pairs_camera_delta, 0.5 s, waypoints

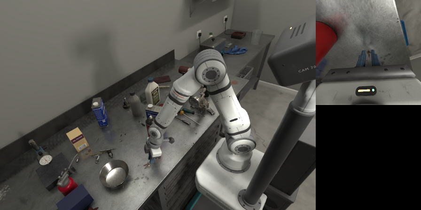R -37 293 935, -16 80 57, 30 59 -75, 16. Base. Camera 853, -10 -76 -64

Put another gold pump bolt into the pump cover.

position x=+1 y=+15 z=+12 | base forward=+0 left=+0 turn_left=+0.0
